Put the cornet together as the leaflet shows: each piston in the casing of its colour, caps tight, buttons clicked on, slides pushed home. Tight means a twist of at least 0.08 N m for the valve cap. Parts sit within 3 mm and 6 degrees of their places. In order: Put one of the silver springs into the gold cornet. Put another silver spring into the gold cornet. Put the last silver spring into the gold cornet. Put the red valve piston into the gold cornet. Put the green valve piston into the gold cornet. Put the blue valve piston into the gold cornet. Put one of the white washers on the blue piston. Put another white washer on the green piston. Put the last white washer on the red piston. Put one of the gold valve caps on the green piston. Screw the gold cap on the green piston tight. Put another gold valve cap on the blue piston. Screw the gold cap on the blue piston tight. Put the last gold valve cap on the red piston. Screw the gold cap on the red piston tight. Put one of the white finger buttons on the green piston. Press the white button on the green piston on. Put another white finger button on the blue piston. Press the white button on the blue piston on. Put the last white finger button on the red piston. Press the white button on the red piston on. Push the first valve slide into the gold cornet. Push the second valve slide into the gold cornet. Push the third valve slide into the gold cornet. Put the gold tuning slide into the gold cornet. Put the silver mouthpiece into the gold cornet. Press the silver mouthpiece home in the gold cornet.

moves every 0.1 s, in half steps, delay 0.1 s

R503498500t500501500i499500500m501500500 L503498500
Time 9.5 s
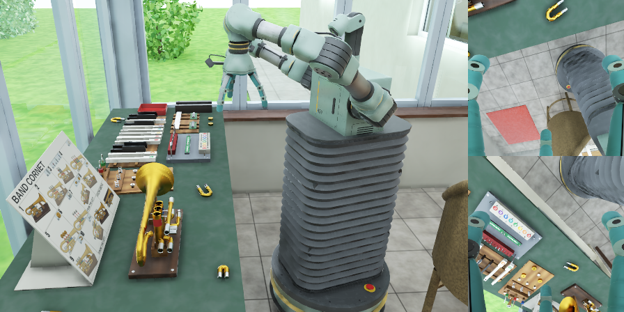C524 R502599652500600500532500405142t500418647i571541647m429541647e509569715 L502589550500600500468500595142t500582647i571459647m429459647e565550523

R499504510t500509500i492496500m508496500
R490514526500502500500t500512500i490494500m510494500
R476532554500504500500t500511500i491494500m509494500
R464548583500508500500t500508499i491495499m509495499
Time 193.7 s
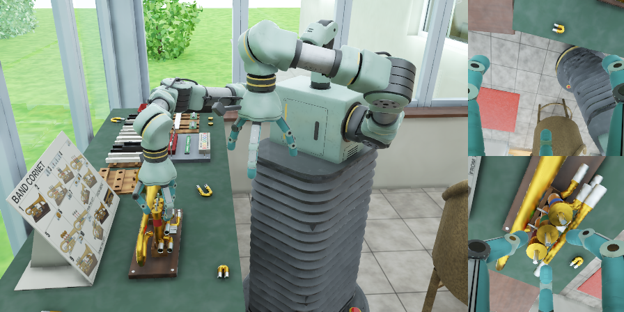C524 R451641475500600500600500507056t500466646i532519647m468519647e456583546 L513589451500600500426500568142t500582647i571459647m429459647e581549457

Rt500498500
hold
hold
hold
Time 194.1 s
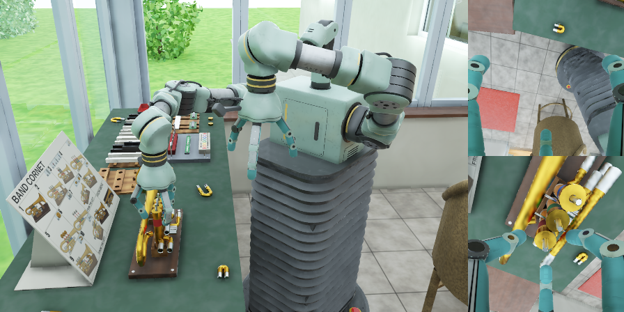C524 R451641471500600500600500507058t500463647i532519647m468519647e459584542 L513589451500600500426500568142t500582647i571459647m429459647e581549457

hold
R520498504
R535498509
R535498520
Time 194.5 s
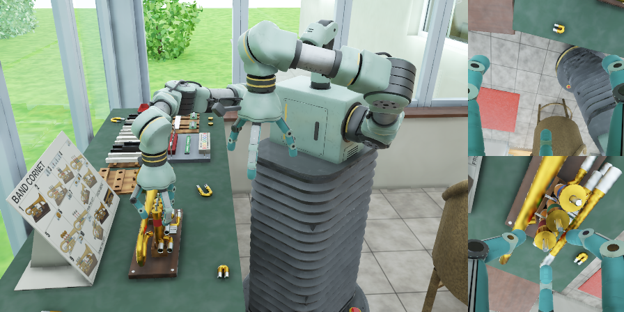C524 R452641471500600500600500507058t500463647i532519647m468519647e459584542 L513589451500600500426500568142t500582647i571459647m429459647e581549457

R520496531
R510498540
R503498545
R485498532t500508499
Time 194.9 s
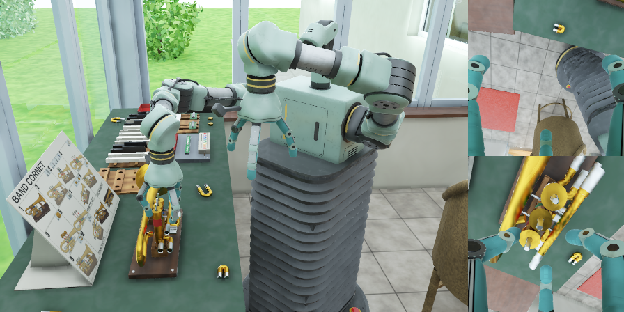C524 R455641474499600499600501507062t500457647i532519647m468519647e456583546 L513589451500600500426500568142t500582647i571459647m429459647e581549457

R468498512t500509499
R469498478t500508499
R486500453t500501500
R516498458t500498500
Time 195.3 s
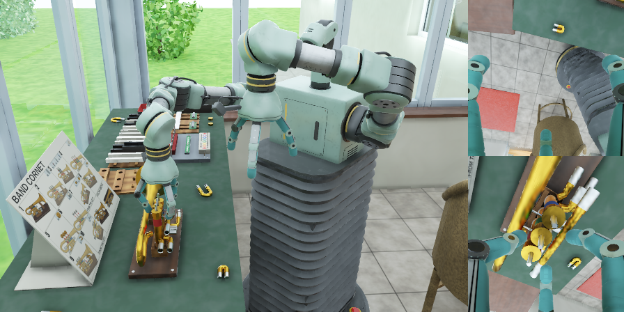C524 R451641477500600500600500507056t500465646i532519647m468519647e454583548 L513589451500600500426500568142t500582647i571459647m429459647e581549457

R537498479
R536496510
R522496530
R508496542
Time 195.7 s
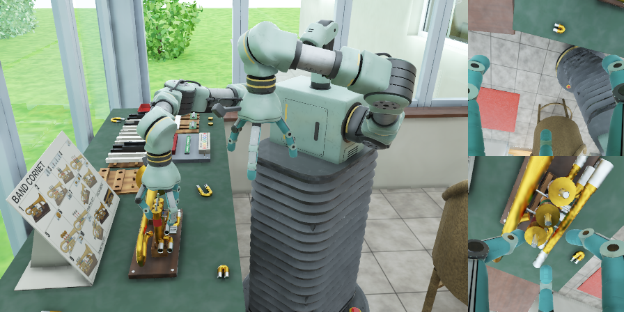C524 R455641472500600500600500507058t500462647i532519647m468519647e458583543 L513589451500600500426500568142t500582647i571459647m429459647e581550457

R503498545
R485498535t500508499
R468498512t500509499
R469498478t500508499
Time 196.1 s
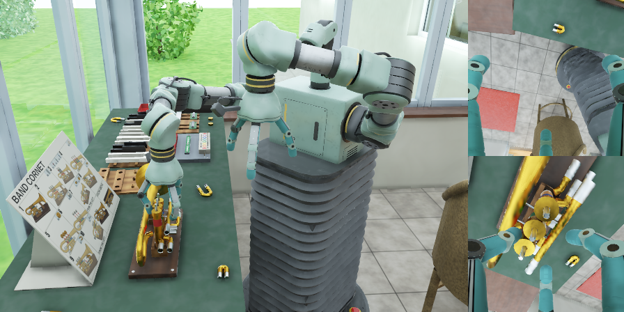C524 R455641478499600500600501507060t500459647i532519647m468519647e453583549 L513589451500600500426500568142t500582647i571459647m429459647e581549457

R486500453t500501500
R516498458t500498500
R537498482
R536496510
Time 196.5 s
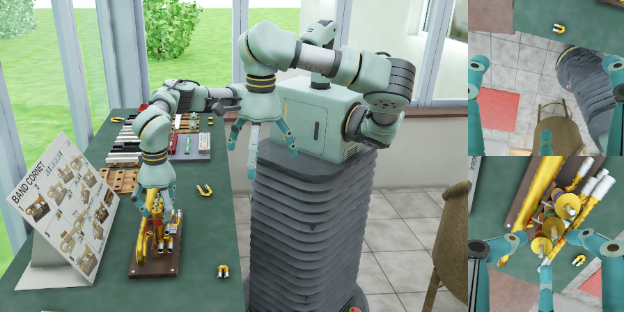C524 R452641472500600500600500507056t500465646i532519647m468519647e458583543 L513589451500600500426500568142t500582647i571459647m429459647e581550457

R522496530
R508496542
R503498545
R485498532t500508499
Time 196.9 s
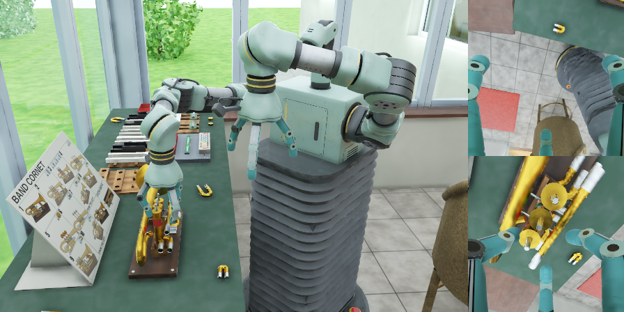C524 R455641474499600500600501507062t500457647i532519647m468519647e456583546 L513589451500600500426500568142t500582647i571459647m429459647e581549457

R468498512t500509499
R469498478t500507499
R486500453t500501500
R516498458t500498501
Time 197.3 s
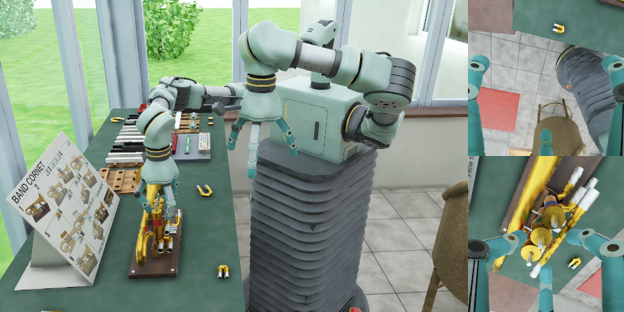C524 R452641477500600500600500507056t500465646i532519647m468519647e454583548 L513589451500600500426500568142t500582647i571459647m429459647e581549457

R538498481
R536496510t500498500
R522496530
R508496542
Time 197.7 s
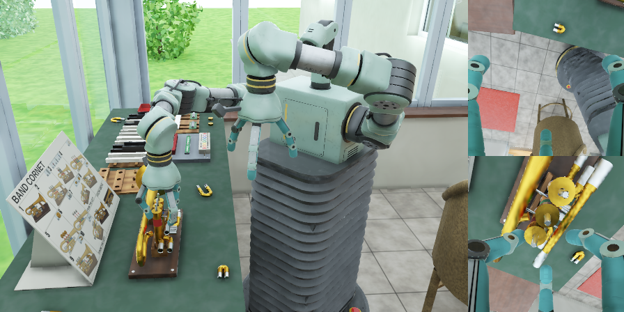C524 R455641472500600500600500507058t500462647i532519647m468519647e458583543 L513589451500600500426500568142t500582647i571459647m429459647e581550457

R500498545t500505499
R484498534t500508499
R467498513t500509499
R469498484t500507499
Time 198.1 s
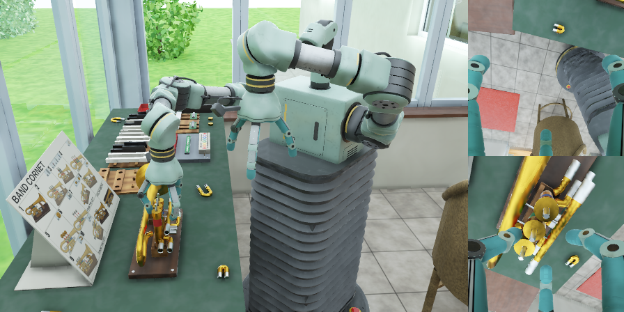C524 R455641478499600500600501507060t500460647i532519647m468519647e454582549 L513589451500600500426500568142t500582647i571459647m429459647e581549457

R485498463t500501500
R508498467t500498501
R523498483
R531498501t500498500
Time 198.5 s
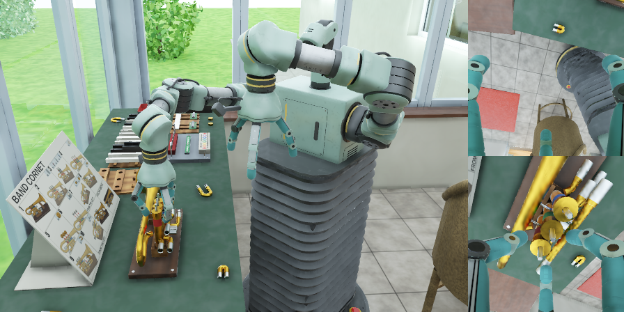C524 R451641474500600500600500507056t500465646i532519647m468519647e457583544 L513589451500600500426500568142t500582647i571459647m429459647e581550457

R530496508
R522496509
R515498508
R511498509t500506499
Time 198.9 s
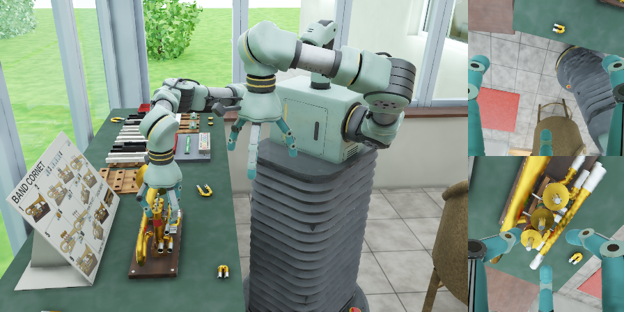C524 R455641473499600500600501507061t500458647i532519647m468519647e457583545 L513589451500600500426500568142t500582647i571459647m429459647e581549457

R508498512t500508499
R507498514t500509499
R505498515t500510499
Rt500512498
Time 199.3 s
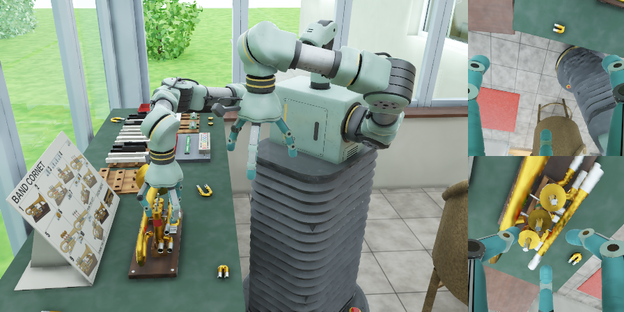C524 R455641474499600500600501507062t500457647i532519647m468519647e456582546 L513589451500600500426500568142t500582647i571459647m429459647e581549457

R508498509t500513498
Rt500514498
Rt500514497
Rt500515497
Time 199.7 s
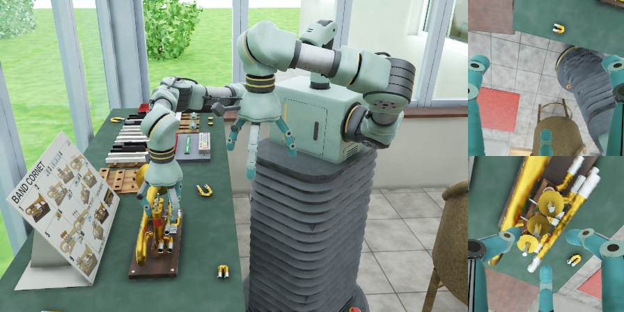C524 R455641475499600500600501507061t500458648i532519647m468519647e455582547 L513589451500600500426500568142t500582647i571459647m429459647e581549457

Rt500515497
Rt500516496
Rt500517496
hold
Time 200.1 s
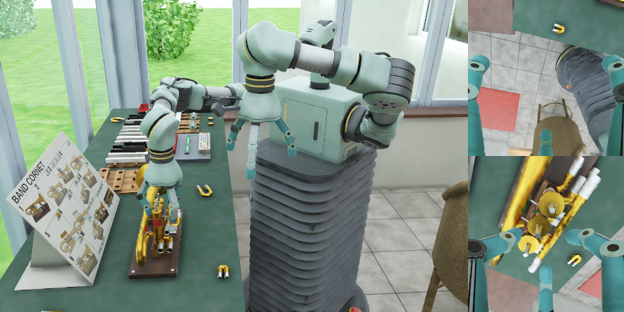C524 R455641475499600500600501507060t500459647i532519647m468519647e455582547 L513589451500600500426500568142t500582647i571459647m429459647e581549457

R514498505t500517496
R515498508t500518496
R515496508t500518495
R515496508t500518495
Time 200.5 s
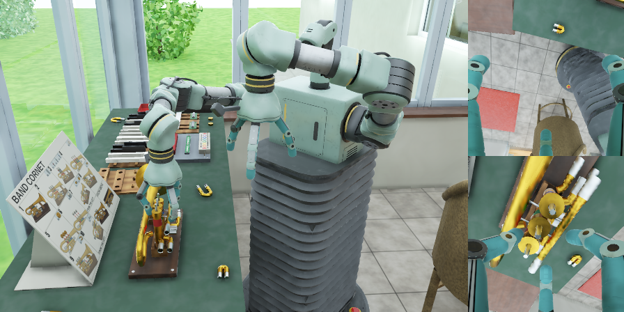C524 R454641476499600500600501506060t500460647i532519647m468519647e455582547 L513589451500600500426500568142t500582647i571459647m429459647e581549457

Rt500518495
Rt500518495
hold
hold
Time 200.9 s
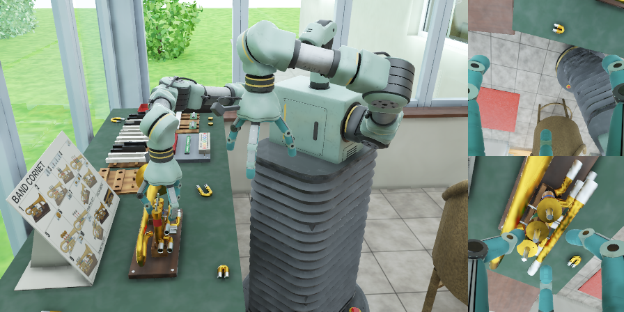C524 R454641477499600500600501506058t500462647i532519647m468519647e454582548 L513589451500600500426500568142t500582647i571459647m429459647e581549457

R515496508
R512496513t500518495
R494496513
R474496499t500515495
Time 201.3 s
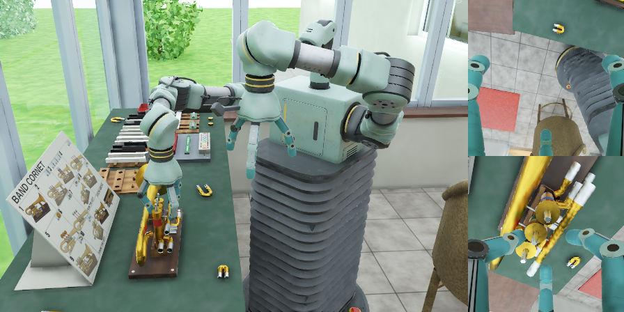C524 R454641478499600500600501506057t500465646i532519647m468519647e454582549 L513589451500600500426500568142t500582647i571459647m429459647e581549457

R476496473
R491496452t500507497
R520494456t500502500
R541496478t500499500
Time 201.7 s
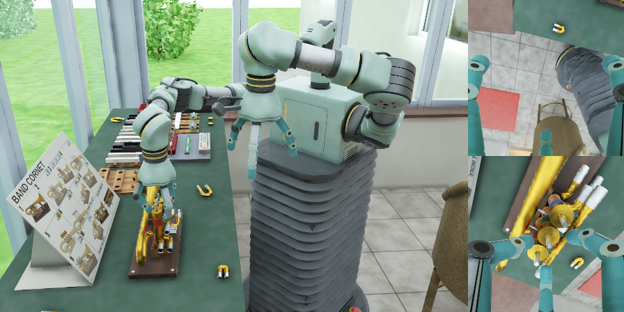C524 R451641475500600500600500506050t500475643i532519647m468519647e456583546 L513589451500600500426500568142t500582647i571459647m429459647e581549457

R539498507t500497501
R527498529t500497501
R514498544t500501500
R507500549t500504499
